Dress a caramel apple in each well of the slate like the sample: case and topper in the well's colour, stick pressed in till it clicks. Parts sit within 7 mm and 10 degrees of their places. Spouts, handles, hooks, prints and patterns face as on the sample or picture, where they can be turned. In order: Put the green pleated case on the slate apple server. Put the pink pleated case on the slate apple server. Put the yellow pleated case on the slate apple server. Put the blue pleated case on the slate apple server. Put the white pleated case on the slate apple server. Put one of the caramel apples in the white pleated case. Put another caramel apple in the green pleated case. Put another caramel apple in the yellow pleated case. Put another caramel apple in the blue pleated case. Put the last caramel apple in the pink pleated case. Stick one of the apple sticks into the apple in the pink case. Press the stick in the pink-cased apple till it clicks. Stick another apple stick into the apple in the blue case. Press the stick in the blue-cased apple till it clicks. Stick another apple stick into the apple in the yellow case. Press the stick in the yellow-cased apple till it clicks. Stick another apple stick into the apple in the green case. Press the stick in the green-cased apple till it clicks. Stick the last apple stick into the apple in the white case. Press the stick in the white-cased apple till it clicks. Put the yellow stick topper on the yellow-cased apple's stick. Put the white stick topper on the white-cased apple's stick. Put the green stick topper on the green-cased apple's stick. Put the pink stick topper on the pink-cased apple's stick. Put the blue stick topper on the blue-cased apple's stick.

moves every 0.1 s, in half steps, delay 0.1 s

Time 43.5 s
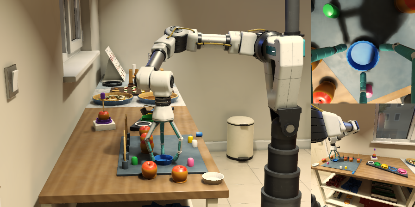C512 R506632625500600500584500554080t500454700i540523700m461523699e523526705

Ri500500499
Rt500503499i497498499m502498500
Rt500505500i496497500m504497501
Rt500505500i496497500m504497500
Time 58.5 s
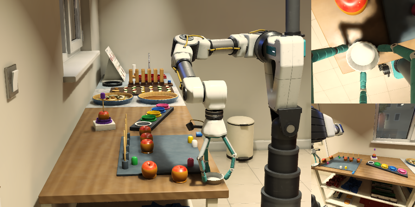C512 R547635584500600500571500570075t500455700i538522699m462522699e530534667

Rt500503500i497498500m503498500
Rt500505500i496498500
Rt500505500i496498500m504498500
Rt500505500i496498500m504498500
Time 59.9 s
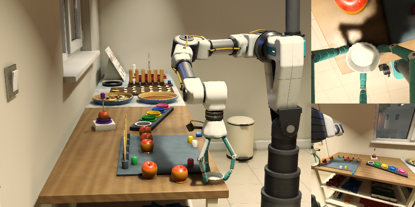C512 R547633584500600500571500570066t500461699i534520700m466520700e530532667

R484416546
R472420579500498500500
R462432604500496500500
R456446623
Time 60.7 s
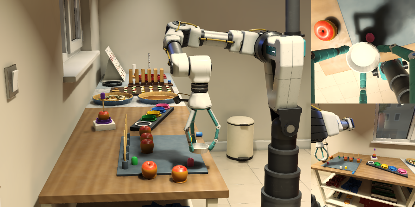C512 R536615614500600499569501573066t500461699i534520700m466520700e524520700

R451476637502496500500e514480643
R451482637
R449486636502496500500
R451494637
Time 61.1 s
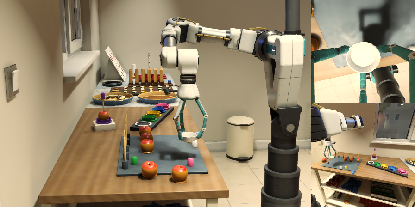C512 R527612636500600499567501574066t500461699i534520700m466520700e526517722

R449498638502496500500
R449498640
R451498637500496500500
R451496637500496500500
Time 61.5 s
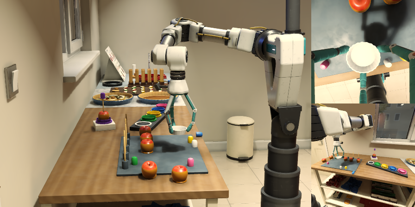C512 R519612658500600499566501575066t500461699i534520700m466520700e533518743

R451498637e563508614
R449498638502496500500e564506604
R449498638e566508596
R449496638502496500500e569510588
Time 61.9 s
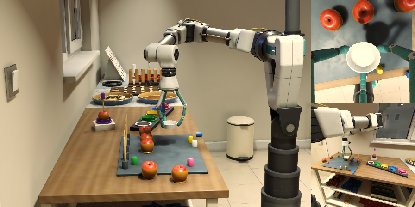C512 R511612680500600499564501576066t500461699i534520700m466520700e543519760

R451498637
R451498639502496500500
R449498638
R449498640502496502500
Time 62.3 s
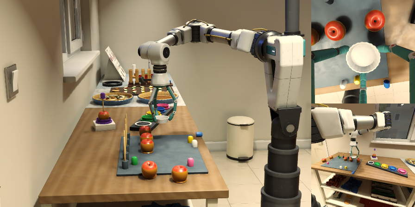C512 R502612702500600500563500578066t500461699i534520700m466520700e553521772

R451498637
R451500639500496502500e551512545
R451504637500496500500
R449510638
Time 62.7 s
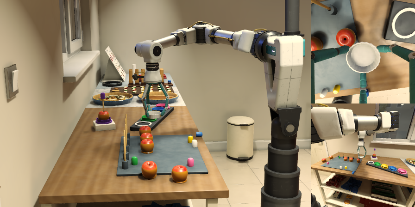C512 R494612723500600499561501579066t500461699i534520700m466520700e562524780

R451518635502496500500
R452524629
R457530619
R469534589500498502500
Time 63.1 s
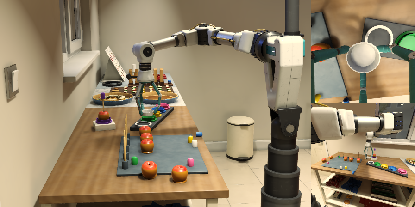C512 R486616744501600499560500580066t500461699i534520700m466520700e565527783

R482536558
R491526531
hold
R500504504502500502500i492496498m508497498
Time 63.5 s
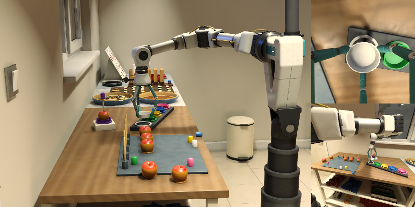C512 R483621752500600499560501580066t500461699i534520700m466520700e565529783

hold
hold
hold
hold
R502496498
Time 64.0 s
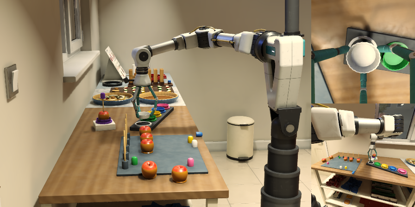C512 R483621752500600500560500580066t500461699i534520699m466521699e566529783

R502494496
R501494494
Ri492496499m507495499
hold
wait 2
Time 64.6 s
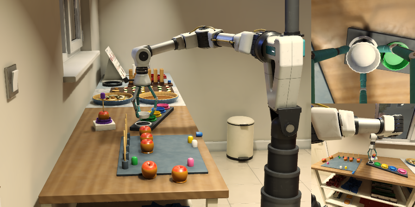C512 R483621751500600500560500580066t500461699i534520699m466520699e565529783

R504510498
R504522498e494506497
R504538498e491508495
R502544498e491514495
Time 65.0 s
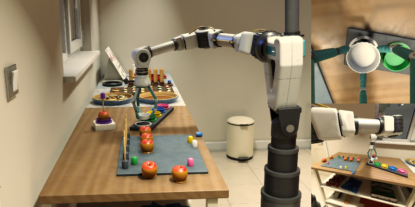C512 R484624752500600500560500580066t500461699i534520699m466520699e565529783

R502540498e491514495
R502534498t500504499i494497499m506497499e491516495
Rt500501500i498499500m502499500
Rt500499500i501500500m499500500
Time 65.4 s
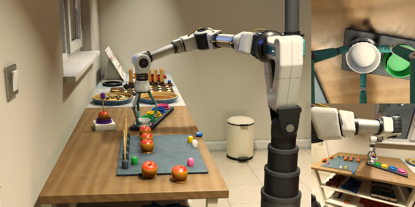C512 R483630752500600500560500580067t500461699i534520699m465520699e564531782

Rt500499500i501501500m499501500
Rt500498500i502501500m498501500
Rt500498500i502501500m498501500
Rt500494500i505503500m495503500
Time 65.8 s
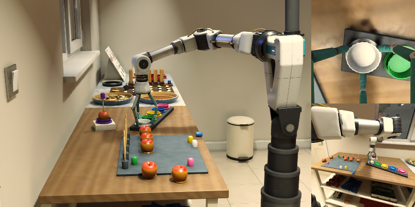C512 R483630751500600500560500580071t500458699i537521699m463521699e564531782

Rt500494500m496502500
hold
hold
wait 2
R504482498
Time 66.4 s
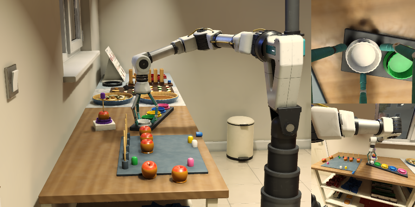C512 R483630751500600500560500580081t500453699i541524699m460523699e564531782

R504464496t500503500i498498500m502499500
R503438486i496497500m504498500
R505420469t500508499i490494499m510494499
R506418437t500501500i499500500m501499500
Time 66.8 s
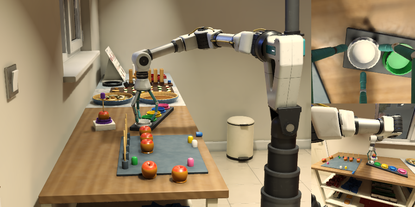C512 R483623750499600500560500580070t500457699i536520699m465521699e565529782

R509426409
R511446382t500498501i504502501
R511464370
R513482364e450484459
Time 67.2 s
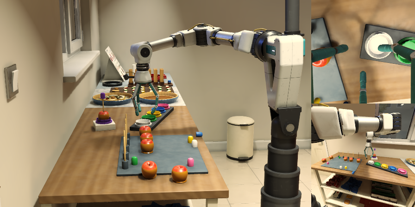C512 R485614734499600500559500580074t500457700i538522700m463521699e561525779

R513494364e445488453
R511508370e445490449
R513516382
R509522409
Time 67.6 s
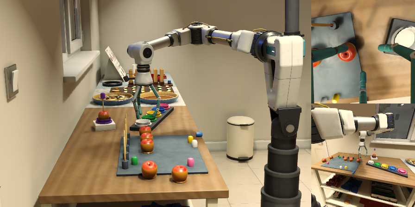C512 R486614714500600500560500580074t500457700i538522700m463521699e552523771

R510524437
R505518465
hold
hold
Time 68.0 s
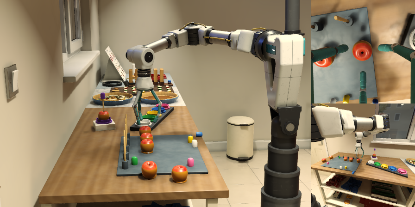C512 R487618707500600500560500580074t500457700i538522700m463521699e548524768

hold
hold
R504512498
R504526500t500503500i497499500m502499500
R504542500t500505500i495497500m504498500
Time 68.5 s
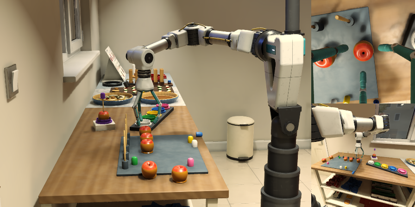C512 R487620707500600500560500580072t500458700i537521700m463521699e548525768

R502550500t500501500i499500500m500500501
R504548498t500505499i494496499m506496499
R504540498t500502500i498499500m502499500
R504526498t500504499i495497499m505497499
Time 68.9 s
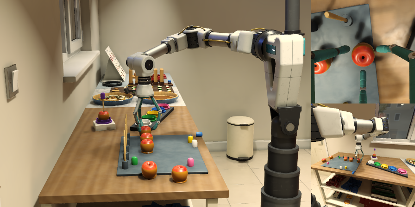C512 R487627707500600500559500580061t500463699i532518699m468518699e547528767

Rt500499500i501501500m499501500
hold
Rt500502501i498499501m502499501
Rt500504500
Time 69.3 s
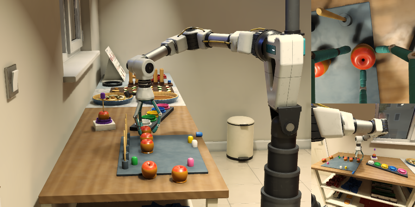C512 R487629707500600500560500580061t500463699i531518699m468518699e547529767

Rt500505500i496497500m504498500
Rt500505500i495497500m505497500
Rt500500501i499499500
Rt500501500i498499500m501499500
Rt500506498i493495498m506497498
